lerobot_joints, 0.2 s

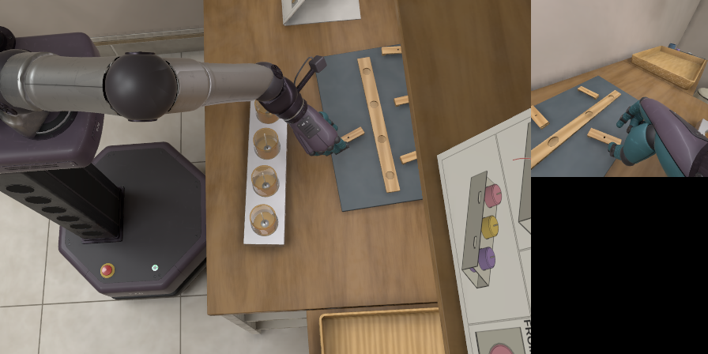R joints 24 61 35 100 57 -48 -11, 648 -33 859, 42 21 -88, 44 -90 0, 17, tips 15 24 124, 15 69 126, 7 44 74, -10 41 66, -21 39 59. Torso joints 726. Base. Camera 557 -516 2010, -6 33 -94, 100 -5 -8
{"j1.pos": 24.1, "j2.pos": 60.9, "j3.pos": 34.8, "j4.pos": 100.0, "j5.pos": 57.5, "j6.pos": -47.6, "j7.pos": -11.1, "grip.pos": 18, "thumb_x.pos": 14.7, "thumb_y.pos": 24.3, "thumb_z.pos": 124.5, "index_x.pos": 14.8, "index_y.pos": 69.0, "index_z.pos": 125.8, "middle_x.pos": 6.7, "middle_y.pos": 44.0, "middle_z.pos": 74.0, "ring_x.pos": -9.6, "ring_y.pos": 40.6, "ring_z.pos": 65.5, "little_x.pos": -21.4, "little_y.pos": 39.4, "little_z.pos": 59.3, "t1.pos": 726.3, "forward.pos": 0.0, "left.pos": 0.0, "turn_left.pos": 0.0}

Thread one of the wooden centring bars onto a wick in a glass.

{"j1.pos": 22.7, "j2.pos": 64.2, "j3.pos": 34.0, "j4.pos": 96.9, "j5.pos": 56.4, "j6.pos": -47.9, "j7.pos": -10.6, "grip.pos": 17, "thumb_x.pos": 14.9, "thumb_y.pos": 24.8, "thumb_z.pos": 124.5, "index_x.pos": 14.6, "index_y.pos": 68.8, "index_z.pos": 125.8, "middle_x.pos": 6.6, "middle_y.pos": 44.0, "middle_z.pos": 73.6, "ring_x.pos": -9.7, "ring_y.pos": 40.6, "ring_z.pos": 65.1, "little_x.pos": -21.0, "little_y.pos": 39.5, "little_z.pos": 58.9, "t1.pos": 726.3, "forward.pos": -0.1, "left.pos": -0.2, "turn_left.pos": 0.0}
